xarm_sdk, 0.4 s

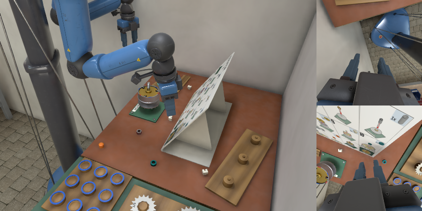R 330 -371 186, 15 0 -99, -2 -100 -1, 24. L 251 180 175, 2 0 -100, -86 -50 -1, 49. Base. Camera 170 -992 704, 15 77 -62, 98 -18 1
right.set_servo_cartesian([330.4, -370.8, 186.3, -179.6, -8.9, -1.0])
right.set_gripper_position(214)
left.set_servo_cartesian([250.7, 179.9, 175.1, -179.3, -0.6, -59.8])
left.set_gripper_position(441)
base.move(0.0, 0.0, 0.0)

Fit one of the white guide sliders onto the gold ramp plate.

right.set_servo_cartesian([341.6, -443.9, 189.8, -183.9, -7.9, 17.1])
left.set_servo_cartesian([250.8, 179.7, 175.1, -179.3, -0.5, -59.8])
base.move(0.2, 0.0, 0.0)
